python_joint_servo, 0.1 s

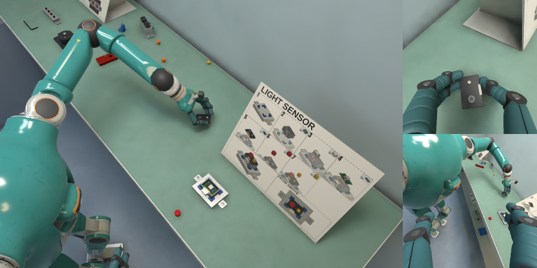R joints 46 70 32 121 144 -97 36, 299 -229 258, -15 85 -51, 85 37 37, 126, tips 0 -75 146, 12 74 147, -12 74 147. L joints 83 99 -65 118 -114 46 -55, 577 351 37, 63 -8 -77, -30 -94 -15, 30, tips 0 25 146, 12 -20 146, -12 -24 147. Torso joints 394. Base. Camera 517 -367 956, 3 57 -82, 100 -5 0
right.servo_j([0.799, 1.217, 0.565, 2.107, 2.508, -1.694, 0.629])
right.gripper.move(0.126)
right.move_thumb(0.000, -0.075, 0.146)
right.move_index(0.012, 0.074, 0.147)
right.move_middle(-0.012, 0.074, 0.147)
left.servo_j([1.454, 1.724, -1.132, 2.052, -1.987, 0.803, -0.961])
left.gripper.move(0.030)
left.move_thumb(0.000, 0.025, 0.146)
left.move_index(0.012, -0.020, 0.146)
left.move_middle(-0.012, -0.024, 0.147)
torso.move(0.394)
base.move(0.000, 0.000, 0.000)

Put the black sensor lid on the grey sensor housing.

left.servo_j([1.500, 1.718, -1.106, 2.051, -1.894, 0.850, -1.063])
left.gripper.move(0.015)
left.move_thumb(0.000, 0.021, 0.145)
left.move_middle(-0.012, -0.019, 0.146)
